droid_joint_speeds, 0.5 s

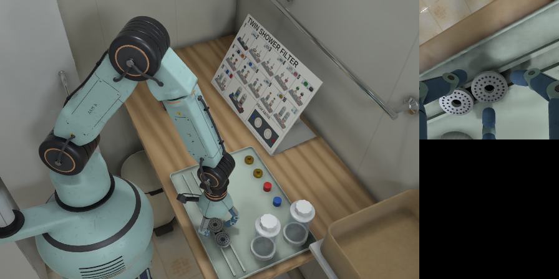R joints 121 32 129 17 24 -85, -219 -327 879, 0 0 -100, 62 -78 0, 60, tips 0 -38 146, 33 19 146, -33 18 146. Torso joints 278. Base. Camera -811 -107 1950, 63 -22 -75, -32 -95 1

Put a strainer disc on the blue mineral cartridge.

[0.00, 0.04, 0.00, 0.03, -0.04, -0.03, 0.61, 0.000, 0.009, 0.000, -0.008, -0.004, 0.000, 0.009, -0.004, 0.000, 0.000, 0.000, 0.000, 0.000]
